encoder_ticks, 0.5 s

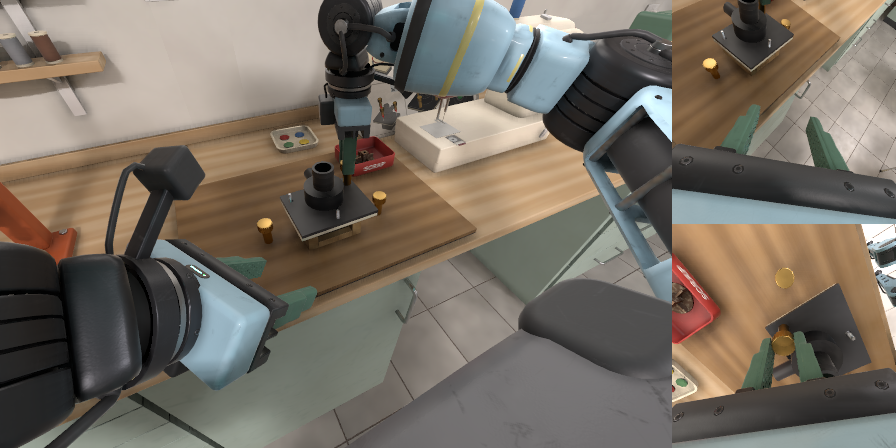R joints 129 42 -90 85 -82 98 155, 566 -266 1027, 0 0 -100, -93 36 0, 25. L joints 101 16 -60 136 -121 88 46, 360 -67 1062, 36 -64 -68, -88 -48 -1, 56. Torso joints 400. Base. Head -29 45. Camera 187 -39 1308, 63 -34 -70, -48 -88 0
3512,2530,1026,3019,1113,3168,3811,25,3195,2229,1362,3591,672,3053,2575,56,400,0,0,2048,1724,2556

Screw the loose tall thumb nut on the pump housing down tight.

3504,2529,1042,3016,1107,3176,3274,40,3196,2228,1362,3590,673,3054,2575,56,400,0,0,2048,1724,2556
